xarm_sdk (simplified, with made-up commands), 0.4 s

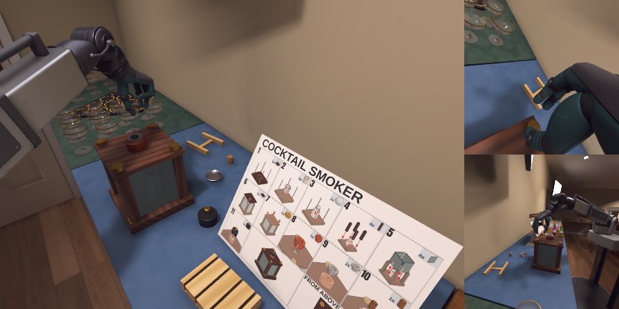R 697 303 1134, 0 0 -100, 94 34 0, 35, tips 15 22 122, 24 73 123, 6 73 123, -9 31 78, -18 32 70. Base. Camera 293 -368 1457, 65 52 -56, 61 -79 -2
arm.set_servo_cartesian([697.4, 303.2, 1133.9, 179.9, 0.1, 109.6])
arm.set_gripper_position(323)
arm.move_thumb(15.1, 22.4, 121.6)
arm.move_index(24.0, 72.6, 123.0)
arm.move_middle(6.3, 73.1, 122.6)
arm.move_ring(-8.5, 31.1, 78.0)
arm.move_little(-18.2, 32.0, 70.3)
base.move(0.0, 0.0, 0.0)

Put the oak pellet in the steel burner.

arm.set_servo_cartesian([706.2, 297.6, 1129.4, 179.9, 0.2, 110.1])
arm.set_gripper_position(329)
arm.move_thumb(15.0, 21.4, 121.7)
arm.move_index(24.1, 72.8, 123.0)
arm.move_middle(6.3, 73.2, 122.6)
arm.move_ring(-9.1, 31.0, 77.3)
arm.move_little(-17.6, 32.2, 70.6)
base.move(0.1, 0.1, 0.0)
